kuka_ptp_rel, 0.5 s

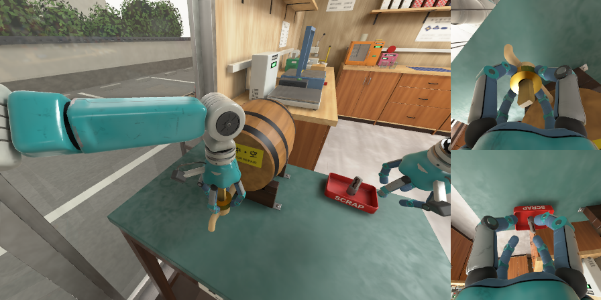R joints 21 57 -38 104 42 -73 27, 447 -384 154, 33 -7 -94, 92 26 30, 40, tips 0 -27 123, 27 0 123, 0 27 123, -27 0 123. L joints 54 10 -65 69 53 -85 -45, 434 21 125, 0 0 -100, 33 94 0, 42, tips 0 27 122, 27 0 122, 0 -28 123, -28 0 122. Torso joints 653. Base. Head 2 34. Camera 162 2 451, 83 3 -56, 3 -100 0

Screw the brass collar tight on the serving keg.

R: PTP_REL {A1 -0.08, A2 0.07, A3 0.03, A4 0.15, A5 -0.03, A6 -0.01, A7 0.07}
R: GRIP(39.9)
L: PTP_REL {A1 5.19, A2 2.27, A3 -8.63, A4 0.74, A5 7.73, A6 5.59, A7 -59.40}
L: GRIP(27.2)
